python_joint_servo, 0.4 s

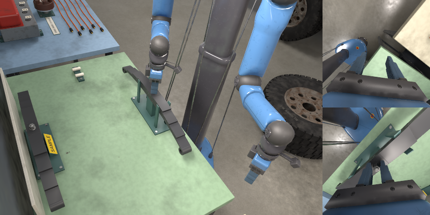R joints -34 -25 132 0 -107 91, 240 -109 1000, 0 -1 -100, 84 54 0, 25. L joints 36 -3 112 0 -109 -126, 350 411 992, 0 1 -100, 100 0 0, 58. Torso joints 845. Base. Camera 977 365 1775, -61 -35 -71, -59 80 10
right.servo_j([-0.593, -0.443, 2.312, -0.006, -1.870, 1.589])
right.gripper.move(0.025)
left.servo_j([0.621, -0.044, 1.954, -0.008, -1.909, -2.193])
left.gripper.move(0.058)
torso.move(0.845)
base.move(0.000, 0.000, 0.000)

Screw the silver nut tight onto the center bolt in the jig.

right.servo_j([-0.590, -0.443, 2.313, -0.005, -1.872, 0.723])
